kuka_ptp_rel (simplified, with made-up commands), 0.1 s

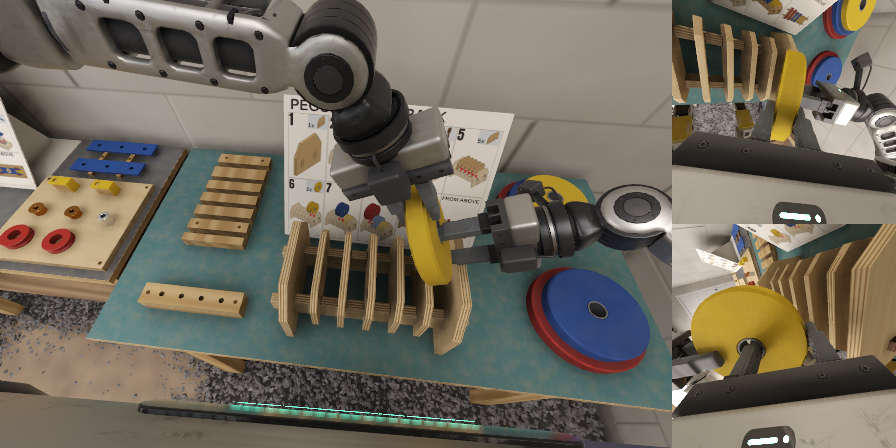R joints 40 73 -69 120 126 -39 13, 331 -128 216, 4 87 -50, -3 -50 -87, 59. L joints 95 21 -96 114 92 -54 91, 334 -82 296, -3 -50 -87, -4 -87 50, 26. Torso joints 470. Base. Head 4 56. Camera 111 5 590, 56 4 -83, 7 -100 0

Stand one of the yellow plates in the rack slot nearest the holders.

R: PTP_REL {A1 0.03, A2 -0.20, A3 -0.03, A4 -0.26, A5 0.02, A6 -0.32, A7 -0.02}
R: GRIP(69.5)
L: GRIP(0.2)
